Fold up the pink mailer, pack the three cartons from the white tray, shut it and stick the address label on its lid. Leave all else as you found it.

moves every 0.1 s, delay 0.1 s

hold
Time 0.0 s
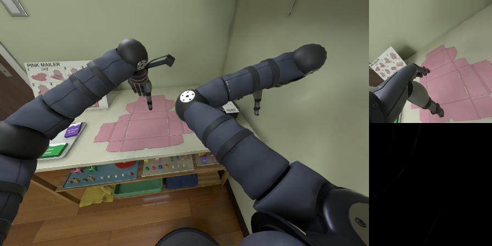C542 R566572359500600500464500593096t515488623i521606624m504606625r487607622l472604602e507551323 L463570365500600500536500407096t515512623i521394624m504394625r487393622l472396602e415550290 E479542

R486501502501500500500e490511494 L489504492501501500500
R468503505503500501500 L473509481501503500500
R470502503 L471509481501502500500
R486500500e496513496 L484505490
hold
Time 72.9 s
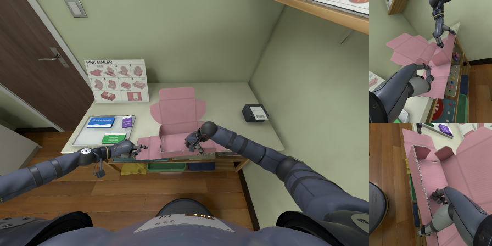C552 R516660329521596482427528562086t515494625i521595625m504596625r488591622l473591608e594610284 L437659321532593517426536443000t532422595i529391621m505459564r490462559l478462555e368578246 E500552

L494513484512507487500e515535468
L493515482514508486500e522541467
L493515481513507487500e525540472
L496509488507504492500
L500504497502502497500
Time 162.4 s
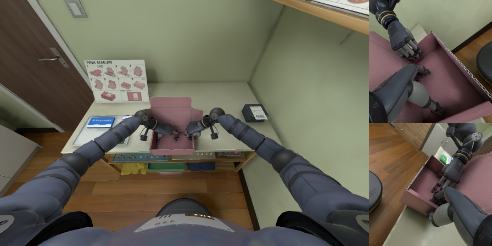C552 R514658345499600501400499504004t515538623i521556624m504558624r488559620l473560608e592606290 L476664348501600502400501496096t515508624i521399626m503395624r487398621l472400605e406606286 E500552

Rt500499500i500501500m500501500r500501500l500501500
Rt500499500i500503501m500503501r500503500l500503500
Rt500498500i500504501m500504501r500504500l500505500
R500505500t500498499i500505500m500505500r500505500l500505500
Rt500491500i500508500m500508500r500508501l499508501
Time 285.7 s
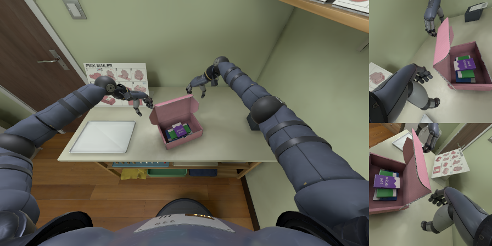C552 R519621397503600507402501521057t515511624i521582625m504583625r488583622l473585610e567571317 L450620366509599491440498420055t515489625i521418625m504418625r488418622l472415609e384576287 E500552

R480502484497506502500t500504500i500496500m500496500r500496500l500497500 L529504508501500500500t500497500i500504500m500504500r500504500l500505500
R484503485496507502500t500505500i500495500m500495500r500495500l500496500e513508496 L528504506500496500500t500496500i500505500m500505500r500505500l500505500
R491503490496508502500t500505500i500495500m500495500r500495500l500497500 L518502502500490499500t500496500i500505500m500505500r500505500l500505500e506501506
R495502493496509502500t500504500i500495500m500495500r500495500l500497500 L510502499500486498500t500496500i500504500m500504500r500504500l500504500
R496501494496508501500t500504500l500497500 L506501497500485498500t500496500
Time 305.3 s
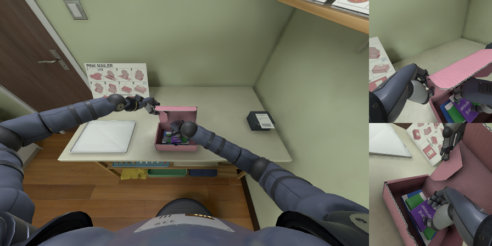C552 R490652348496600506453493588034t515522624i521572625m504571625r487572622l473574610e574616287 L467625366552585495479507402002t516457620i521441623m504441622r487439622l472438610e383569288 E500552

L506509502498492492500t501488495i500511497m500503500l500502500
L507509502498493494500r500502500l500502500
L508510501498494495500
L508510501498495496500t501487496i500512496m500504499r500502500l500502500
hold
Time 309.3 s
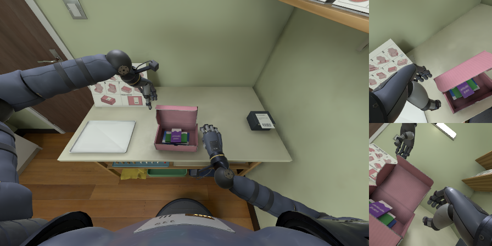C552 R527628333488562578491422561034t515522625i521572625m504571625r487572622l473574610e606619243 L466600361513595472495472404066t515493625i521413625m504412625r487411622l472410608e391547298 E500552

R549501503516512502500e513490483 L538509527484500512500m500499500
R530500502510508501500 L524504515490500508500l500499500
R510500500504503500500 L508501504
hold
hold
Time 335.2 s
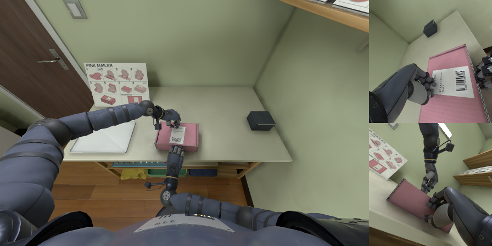C552 R489658325510557582508418556018t515529625i521562625m504563625r488565621l472567609e558634249 L488646358505600504408507461006t510464622i524445626m501441626r487445622l472443609e402579302 E500552

Ri500506502 L503507487497501501500t502501501i499495500m503499499
Ri500507502m500505502 L502508480l500498500
L501508473i498499500m504504499r500499500e492499495
L501509467t502497499i498503499m504506498r500504500l500505500
Ri501510502m500508503 L503510463t502489497i499508498m505513496
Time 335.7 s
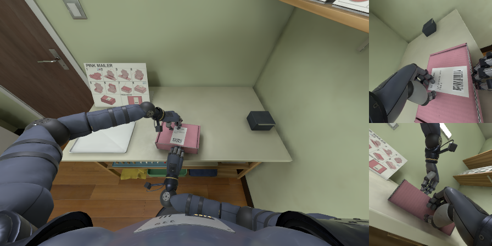C552 R488657324510557582508418556017t515529625i520561625m504561624r488565621l472567609e558634248 L488646354504600505409505460022t513469624i522437626m499426628r487439622l472436609e400578301 E500552

L503511460t503481493i499512496m507521494
Ri502512502m500511504r500503501 L503510459t504474489i499514495m511531493
Rm500513505r500505502 L503510458t504477489i499513495m513539492
Ri501513502m500515505r499507503 L502510457i499512495m515545492
Rm500516505r499509503 L504506461t503488493i499511495m516548493
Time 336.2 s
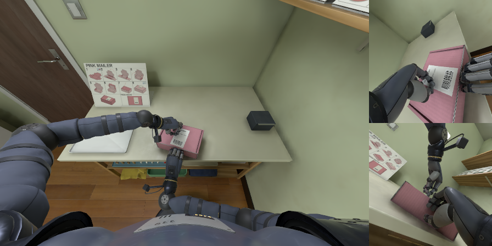C552 R487657321511556582508417555016t515529625i521562625m504558623r488559619l472567609e557634247 L487646344504600507410507457014t515451618i521445624m488398628r487443621l472441609e395579296 E500552

Ri501511501m500517505r499512504 L506497472t502497498i500507497m517554497
Rm500517505r499515505 L508495492t501505501i501502499m518559501
Ri500504500m499516504r498517505l499503501 L510500514t501512504i501498501m519558503e517490518
Ri499500500m499515504r498518505 L511504529t500515505i500495502m518554503
Ri499497500r498517503 L511505536t500506502i500498501m514546498
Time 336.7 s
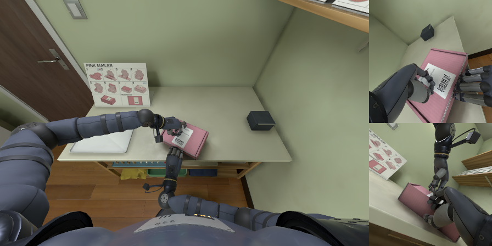C552 R487658323511556582508417556024t515529625i522573626m505565625r488559621l473567609e556634248 L491642343505600504410506458022t514455619i522445624m490393626r487443621l472441609e397577298 E500552

Ri500495500m500505501r499506501 L510504536t502487495i499507497m504527494r500495500l500495500
Ri500493499m500492498r501494498l500499500 L509502531t504474488i499514494m501512496
Ri500494499m500490497r501491498 L506508519t500509503i500494501m500500501
Rm500491498 L503513508t499516505i500492502
Rm500495499 L501512496
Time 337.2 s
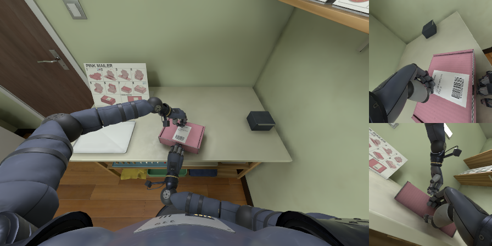C552 R489658325510557581508418557023t515529625i521566625m504569627r487568622l472567610e558633249 L496645359503600501408503461000t515453619i521444624m504443623r487438621l472436609e409578306 E500552

L499506484t500506502
L498507475t500505502i500497501m500498501e488499494
L498507473t502501501i500500501m500499500
L498507472t503496499i500503499m500501499
L498507472t503494499i500505499m500502500
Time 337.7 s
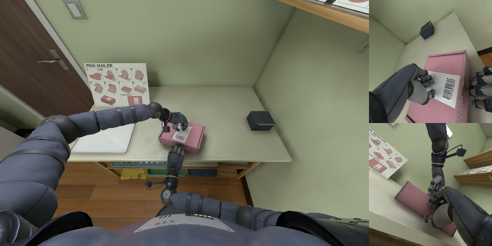C552 R489658326510558581508418557020t515529625i521564625m504564626r487565622l472567610e558633249 L496647352504600502408504461011t512464623i521438626m504439625r487438621l472436609e406579304 E500552

L498507472t502497500m500502500
L498506472t501499500i500501500
L498506472t501502501i500499500
L498506473t500503501i500498501m500499501
L498505479t500505502i500497501
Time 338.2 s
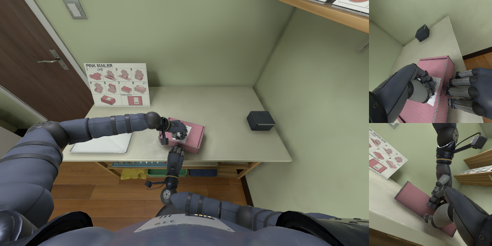C552 R489658325510558581508418557020t515529625i521564625m504564626r487565622l472567610e558633249 L496647338504600502408504461001t515459622i521444624m504441624r487438621l472436609e400581299 E500552

L499505488t500504501i500496501m500498500
Lt500506501i500495501m500497501
Lt500505501i501495502m500496502
Li501494502m500496502
R503494495t500492500i500508500m500510500r500508500l500509500 L498497498t500512501i501484502m500486503r500492500l500491500
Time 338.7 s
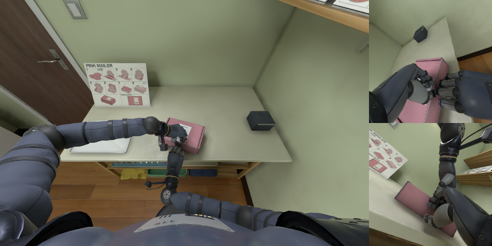C552 R489658325510558581508418557020t515529625i521564625m504564626r487565622l472567610e558633249 L496647333504600502408504461009t515466624i520442624m504441624r487438621l472436609e398582298 E500552

R509483485499498500500t500490500i500510500m500512499r500509500l500510500 L495483500t501523500i501477501m500475502r500486500l500487501e495487502
R516476481499497500500t500494500i500506500m500511499r500506500l500506499 L490473505500499500500t501513500i500488500m500488501r500494500l500494500e489480500
R522476483499498500500t500490500i500510500m500511500r500510500l500509499 L483472506501497499500t500509500i500493500m500493499r500491500l500491499
R528479489t500483500i500517500m500515501r500517500l500513500e534496495 L472478508501495499500t500510500i500490500m500491499r500486500l500485499
R534482497500499500500t500476500i500522500m500521501r500520500l500518498 L463484510501494498500t500518500i500482500m500482499r501483501l500479497
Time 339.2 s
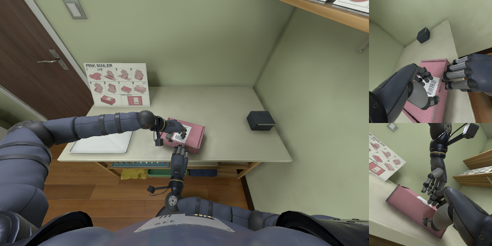C552 R495649318507559580506419559042t515519625i521575625m504577625r487576622l472577609e568633245 L491638334504600502409504459047t515484624i521422626m504422626r487427622l472425609e393575296 E500552

R537484502501499500500t501477499i500521500m500523500r500521499l500518494 L458488511501493497500t500521500i499481500m500478500r501481500l500480494
R539485502501499500500t500483498i500514499 L457489511502492497500t500519498i500482498m500481500r500482500l500486494
R539484501i500508498r500509500l500508496 L457489511502492497500i500490498r500487499l500492496
R540483501t500497499r500505500l499506497 L458489510501492497500r500491499
R539484501501499500500e540481500 L457490511501492498500
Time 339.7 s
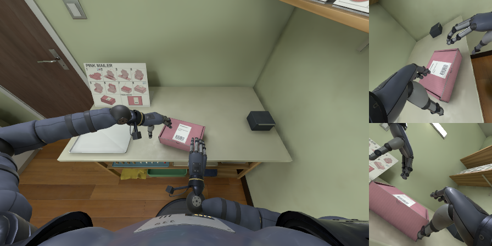C552 R515640318506559581505419559096t515489623i521601626m504605626r487604622l473601604e590628243 L469631340508599506415510448096t515511623i521396624m504394626r488397622l472397603e379569283 E500552

R539484502e540478501 L457490512502492498500
R539484502e538475499 L457489512502492497500
R539484502501500500500 L457489511502492497500
R530488501 L467492508501494498500
R514494500 L484496503
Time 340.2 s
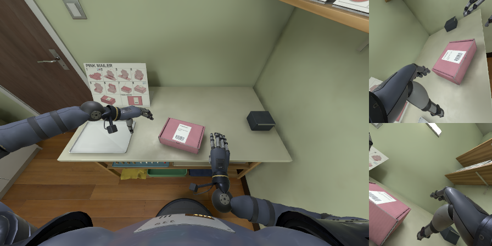C552 R537631319504558581504419558096t515488623i521601626m504606625r487606622l472605602e611615242 L445625347512599511425517436096t515512623i521395624m504393625r488393621l472396602e370563268 E500552

R503499500500500500500
R500501501
hold
hold
hold
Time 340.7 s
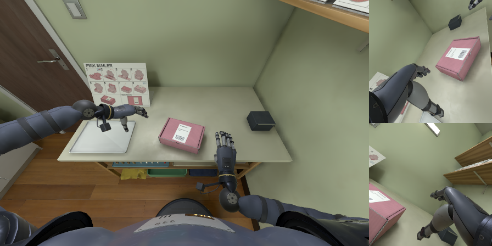C552 R540630319504558581504418558096t515488623i521601626m504606625r487606622l472605602e614612242 L441624347513599511427517434096t515512623i521395624m504393625r488393621l472396602e369562266 E500552

hold
hold
hold
hold
hold
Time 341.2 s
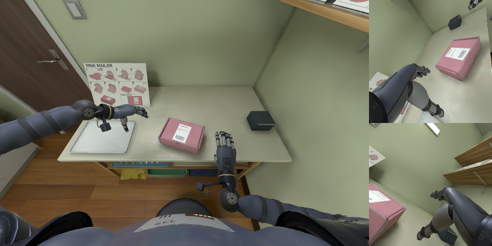C552 R540630319504558582504418558096t515488623i521601626m504606625r487606622l472605602e614612242 L441624347513599511427517434096t515512623i521395624m504393625r488393621l472396602e369562266 E500552

hold
hold
hold
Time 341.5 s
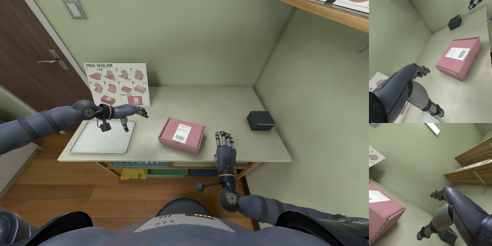C552 R540630319504558582504418558096t515488623i521601626m504606625r487606622l472605602e614612242 L441624347513599511427517434096t515512623i521395624m504393625r488393621l472396602e369562266 E500552

hold
hold
hold
hold
hold
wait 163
done
